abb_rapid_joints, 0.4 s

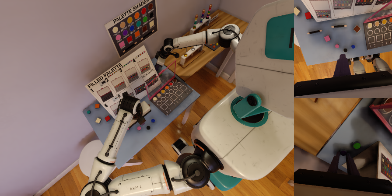R joints 91 17 -108 62 -85 53 11, 654 -71 23, 31 21 -93, -57 82 0, 25. L joints 100 68 -87 129 101 -97 61, 341 271 152, 0 0 -100, 0 -100 0, 0. Torso joints 280. Base. Camera 115 289 857, 41 -16 -90, -60 -79 -13
T_ROB_R: MoveAbsJ [90.7,16.7,-108.5,61.8,-84.7,52.7,10.7], vmax, fine, tool0;
T_ROB_R: g_MoveTo 24.7;
T_ROB_L: MoveAbsJ [100.1,68.5,-86.9,128.9,100.7,-97.1,61.4], vmax, fine, tool0;
T_ROB_L: g_MoveTo 0.0;
Set_torso [279.8];
Set_base [0.0,0.0,0.0];

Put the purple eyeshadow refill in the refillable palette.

T_ROB_R: MoveAbsJ [92.5,18.4,-108.2,64.8,-84.6,53.8,11.3], vmax, fine, tool0;
T_ROB_R: g_MoveTo 19.7;
